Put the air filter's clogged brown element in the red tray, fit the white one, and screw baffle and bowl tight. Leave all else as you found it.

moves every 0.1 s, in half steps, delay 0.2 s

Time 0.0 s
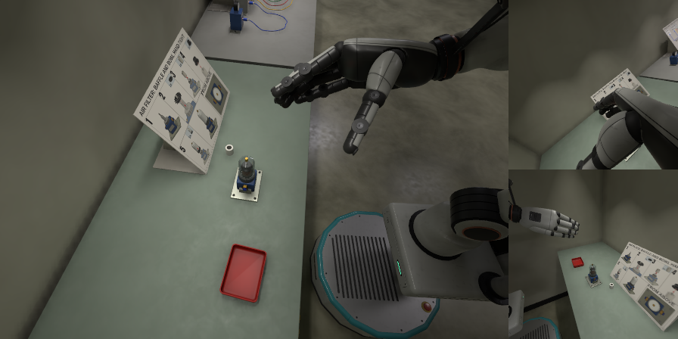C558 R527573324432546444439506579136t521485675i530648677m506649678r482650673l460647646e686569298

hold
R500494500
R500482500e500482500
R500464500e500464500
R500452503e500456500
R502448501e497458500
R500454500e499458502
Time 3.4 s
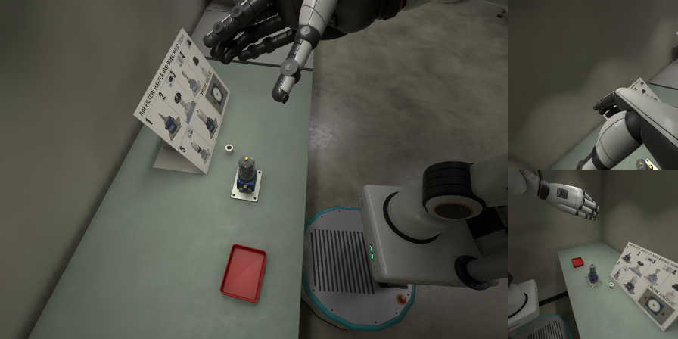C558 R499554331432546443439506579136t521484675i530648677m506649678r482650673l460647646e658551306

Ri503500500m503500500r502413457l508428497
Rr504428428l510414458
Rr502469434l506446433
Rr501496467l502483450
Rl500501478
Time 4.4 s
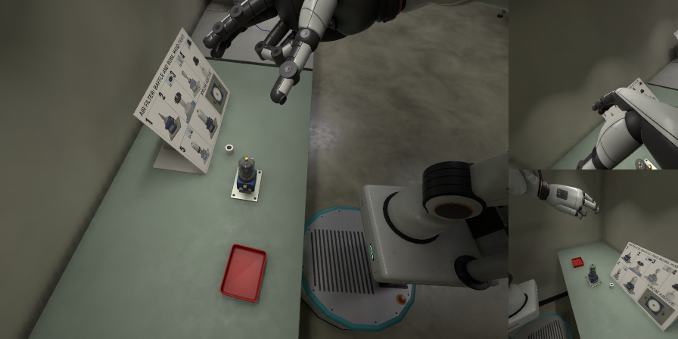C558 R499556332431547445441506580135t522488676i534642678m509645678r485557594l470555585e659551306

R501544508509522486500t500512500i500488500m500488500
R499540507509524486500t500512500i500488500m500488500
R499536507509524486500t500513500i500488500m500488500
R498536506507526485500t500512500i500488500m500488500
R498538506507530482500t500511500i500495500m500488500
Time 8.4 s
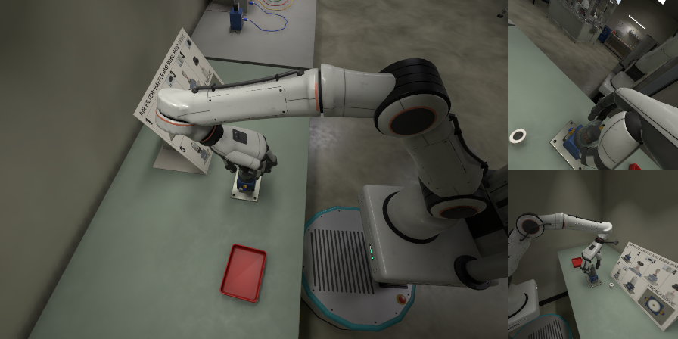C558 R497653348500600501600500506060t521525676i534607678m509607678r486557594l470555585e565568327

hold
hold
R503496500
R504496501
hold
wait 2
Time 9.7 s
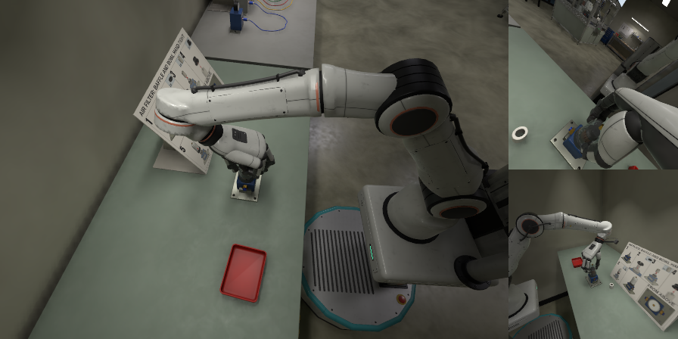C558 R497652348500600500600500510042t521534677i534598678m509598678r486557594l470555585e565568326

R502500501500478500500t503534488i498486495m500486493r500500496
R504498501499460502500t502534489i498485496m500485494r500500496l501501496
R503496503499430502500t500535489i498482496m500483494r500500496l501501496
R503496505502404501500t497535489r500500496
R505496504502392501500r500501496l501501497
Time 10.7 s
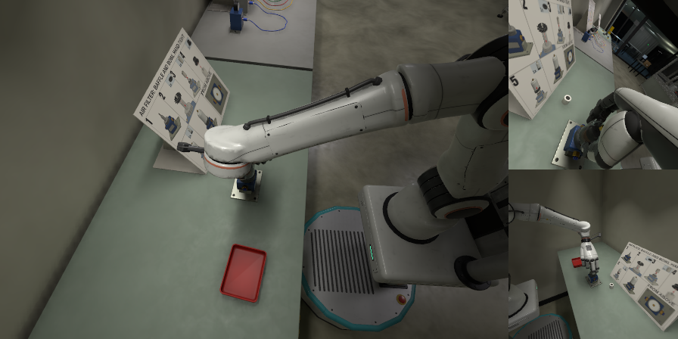C558 R496652348500600499522500598039t521535676i534595677m509597677r486558583l470557575e588552318

R506498505500404503500t503537488i498486496r500502498l500501499
R506500505497404503500
R506500505497416503500
R505500507499432502500
R503500505499446502500
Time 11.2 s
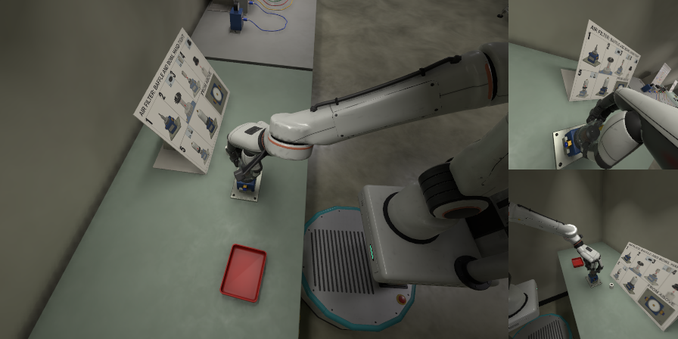C558 R497652347501600500441501581039t522535676i534595677m509597677r486560580l469559573e613544319

R503500505497454503500
R503500505497462503500
R503500505499466502500
R503500505497468500500
R502500504497468500500
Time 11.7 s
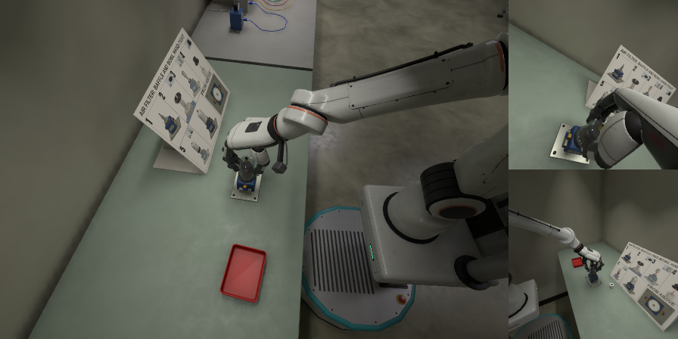C558 R497651348500600501407500538039t522536676i535596677m509597677r486560580l469559573e621544320

R502500504497470500500
R502500504498468499500
R502500504498466499500
R502500504497462500500
R500498503497460500500
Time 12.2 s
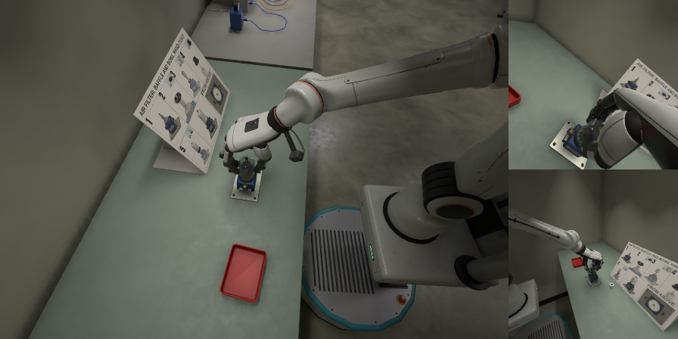C558 R497651348500600501401500511039t522536676i535596677m509597677r486560580l469559573e620544321

R500498503497454500500i497484496m499484495r499501499
R500498503497448500500
R499498504497440500500
R499498504497430500500
R497498503497420497500
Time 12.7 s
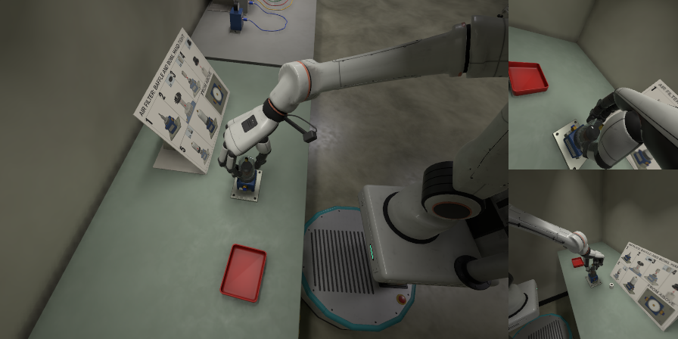C558 R497652348500600501407500464039t522536676i534596678m509597677r485560579l469559573e613544324

R497496503497410497500
R497496503497404497500
R497496503497400497500
R497496503497400497500t500536488m500484494
R497496500498406496500
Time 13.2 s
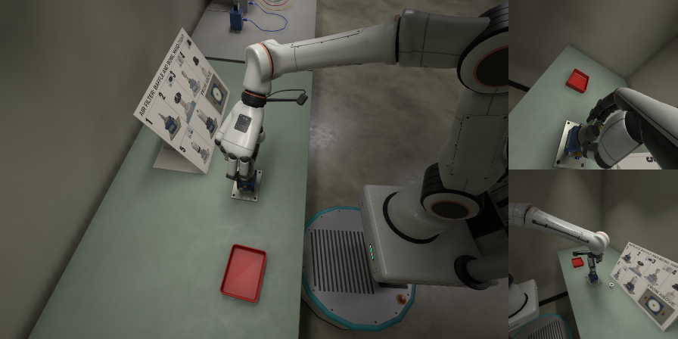C558 R497652348499600501464501407039t522536676i534597678m508597678r485561579l469559573e594551335

R497496500498442496500
hold
R498496499500498497500
hold
Rt500528491i498486496m500486495
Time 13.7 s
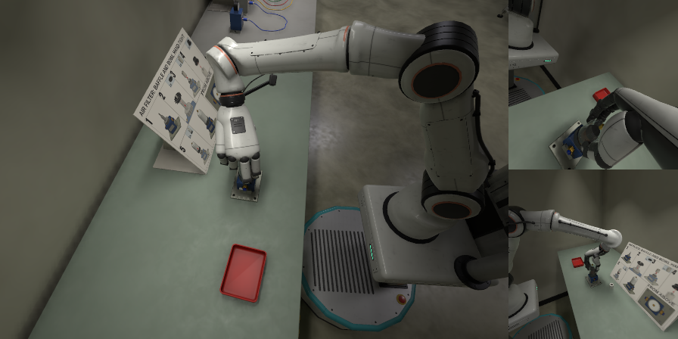C558 R497652348499600500519500402039t522537676i534597678m509598678r485561579l469559573e577561340

R498498499500504500500t500511498i499495499m500495499
R501498498500506500500t500499500i500501500m500501500
R501498498500506500500t500499500i500501500
R500500500500506500500t500499500i500502500m500502500
R500498500500506500500t500499500i500502500m500502500
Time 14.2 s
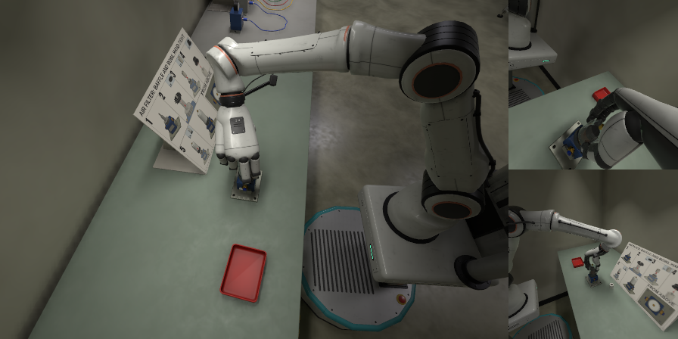C558 R497652348500600500517500401042t522535677i534597678m509599678r485561579l469559573e577560340

R501498498500508500500t500495500i500505500m500505500r500499501l500499501
R503498500500518500500i499505500m500504500r500500505l501497504
R503498500500534500500i499502500m500501500r500498505l501496505
R503496500500560500500t500499500r500498509l501498507
R504498498502584501500
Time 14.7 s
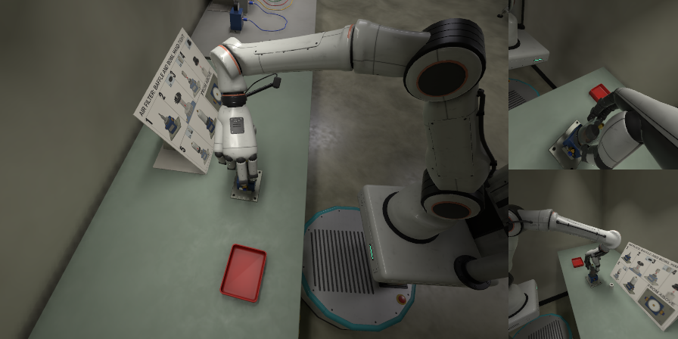C558 R497652348500600500508500400052t522530676i534603678m509604678r486560581l469558574e579559340

R504496498500596503500t500501500r500500505l501500503
R504496498502598504500r500500503l501500502
R503496500502592504500r500500503l501500503
R503496500502586504500
R503496500502578504500r500499502
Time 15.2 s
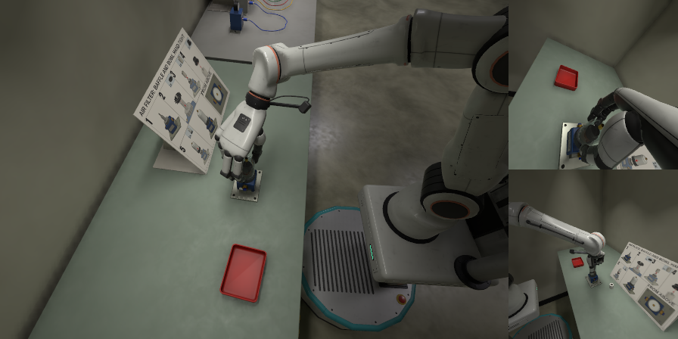C558 R497652348502600500430501428052t522530676i534603678m509603678r486558591l470555582e598549333

R504496498503570503500l500500501
R503498500503560503500
R501498498503552503500
R501498498503544503500
R501498498504540501500
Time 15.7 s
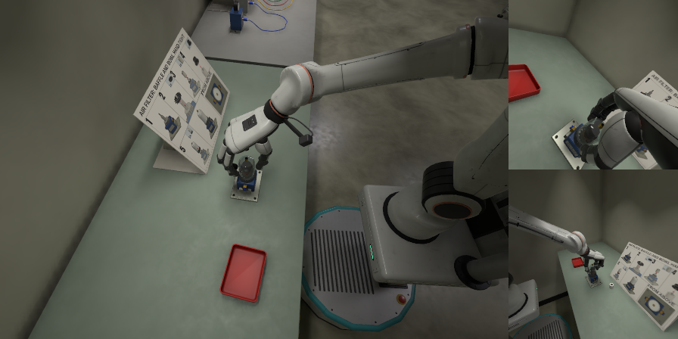C558 R497652348501600499401501487051t522530676i534603678m509603678r486557594l469555584e614544323

R503498500503536500500
R501498498503532500500
R500498500503530500500
R500498500503530500500
R502498501503532500500
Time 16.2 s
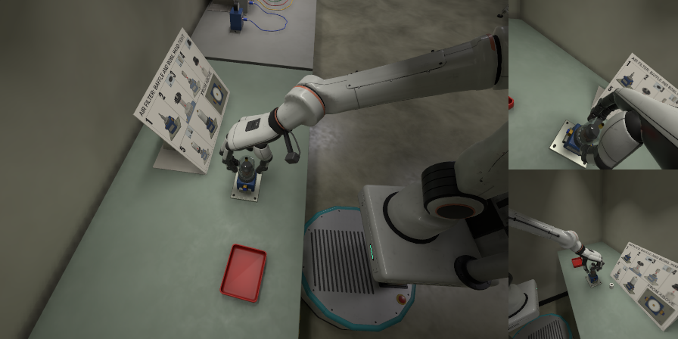C558 R497652348500600499403500523051t522530676i534603678m509603678r486557594l469555585e620544320

R502498501503532500500
R501500498503536500500
R501500498501542498500
R502498501501550498500
R500498503503560500500
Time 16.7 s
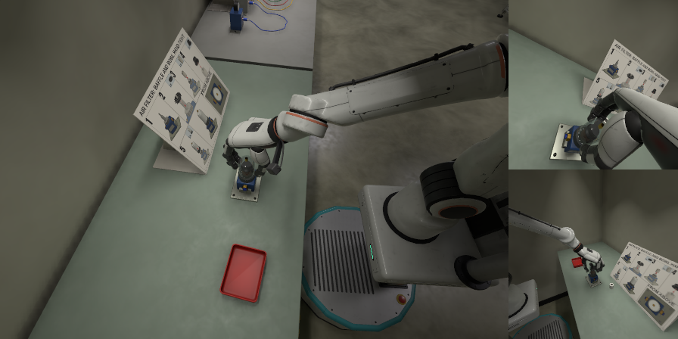C558 R497652348500600499415500553051t522530676i534603678m509603678r486557594l469555585e621544319

R499498502503572500500
R500498500503584497500
R500500500503594497500
R498500499503598497500
R498500499503600497500
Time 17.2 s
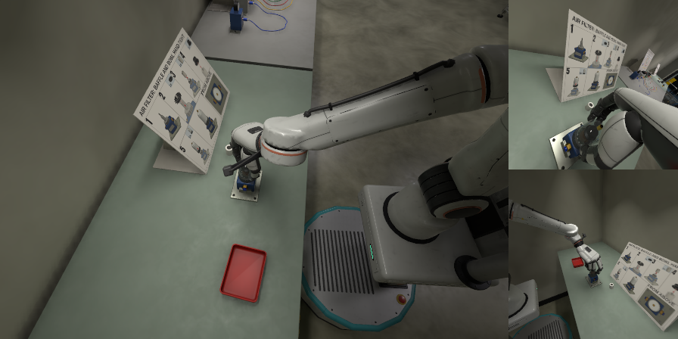C558 R497651348499600499467501594051t522530676i534603678m509603678r486557594l469555585e611545319

R501502498501604496500
R501502498498604496500
R501502498498604496500
R501502498498606496500
R501502498498606499500
